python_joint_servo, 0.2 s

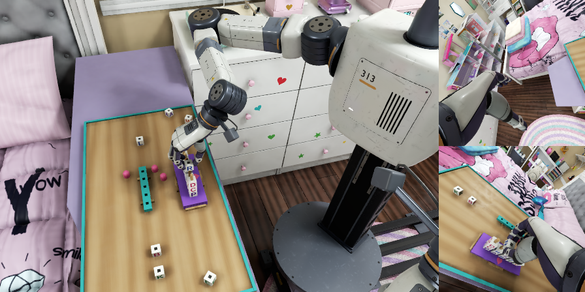R joints 72 68 -83 133 41 -88 91, 466 -287 875, 1 -2 -100, 91 -42 2, 18, tips 15 31 124, 21 64 125, 4 64 125, -13 59 122, -28 61 109. L joints 85 50 -54 105 65 -98 45, 575 244 1093, 0 0 -100, -100 0 0, 96, tips 15 12 123, 21 -106 124, 4 -106 125, -13 -107 122, -28 -104 102. Torso joints 628. Base. Camera 779 212 1546, -45 -53 -72, -77 64 1
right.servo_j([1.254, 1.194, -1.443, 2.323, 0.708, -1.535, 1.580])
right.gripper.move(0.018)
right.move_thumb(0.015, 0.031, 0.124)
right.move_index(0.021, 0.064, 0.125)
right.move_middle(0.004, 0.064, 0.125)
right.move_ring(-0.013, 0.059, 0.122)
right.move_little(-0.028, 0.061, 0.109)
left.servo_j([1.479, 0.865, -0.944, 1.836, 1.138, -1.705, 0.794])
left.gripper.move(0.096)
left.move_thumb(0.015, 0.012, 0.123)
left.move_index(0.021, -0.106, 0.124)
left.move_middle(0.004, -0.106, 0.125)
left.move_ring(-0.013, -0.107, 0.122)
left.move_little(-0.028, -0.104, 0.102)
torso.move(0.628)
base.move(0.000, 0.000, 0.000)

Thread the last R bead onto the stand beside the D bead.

right.servo_j([1.238, 1.192, -1.451, 2.319, 0.688, -1.525, 1.587])
right.gripper.move(0.003)
right.move_thumb(0.016, 0.042, 0.121)
right.move_index(0.020, 0.057, 0.123)
right.move_middle(0.004, 0.061, 0.124)
